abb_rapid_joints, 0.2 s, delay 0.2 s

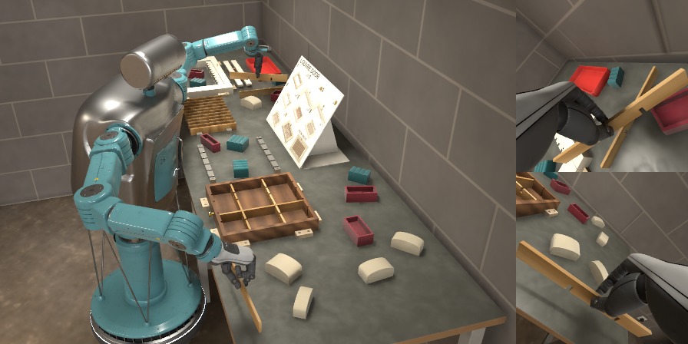R joints 113 76 -90 61 116 -67 -44, 571 -559 102, 7 4 -100, 90 43 8, 0, tips 15 39 124, 17 55 125, 7 44 65. L joints 98 108 -72 91 58 -92 72, 305 740 113, 1 -3 -100, 6 -100 3, 0, tips 15 -39 124, 17 -55 126, 6 -44 64. Torso joints 177. Base. Camera 841 -1465 978, -21 83 -52, 97 23 -2
T_ROB_R: MoveAbsJ [113.2,75.9,-89.9,61.2,115.7,-67.1,-44.1], vmax, fine, tool0;
T_ROB_R: g_MoveTo 0.0;
T_ROB_R: Set_thumb [15.0,39.5,124.2];
T_ROB_R: Set_index [16.8,55.4,125.5];
T_ROB_R: Set_middle [6.8,44.2,64.7];
T_ROB_L: MoveAbsJ [98.5,108.3,-71.7,91.2,58.0,-92.4,72.5], vmax, fine, tool0;
T_ROB_L: g_MoveTo 0.0;
T_ROB_L: Set_thumb [15.1,-39.1,124.1];
T_ROB_L: Set_index [16.8,-55.0,125.5];
T_ROB_L: Set_middle [6.2,-43.9,64.3];
Set_torso [177.1];
Set_base [0.0,0.0,0.0];

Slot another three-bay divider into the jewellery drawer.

T_ROB_R: MoveAbsJ [113.5,75.8,-89.8,61.2,115.5,-67.4,-44.0], vmax, fine, tool0;
T_ROB_R: Set_thumb [16.0,49.7,120.7];
T_ROB_R: Set_index [18.1,45.6,122.1];
T_ROB_R: Set_middle [6.8,45.2,62.5];
T_ROB_L: MoveAbsJ [103.6,124.0,-71.5,117.7,70.4,-84.7,55.1], vmax, fine, tool0;
T_ROB_L: g_MoveTo 0.5;
T_ROB_L: Set_thumb [16.9,-49.3,120.4];
T_ROB_L: Set_index [18.0,-45.1,121.5];
T_ROB_L: Set_middle [6.2,-44.9,62.3];
Set_base [0.0,-0.1,0.0];
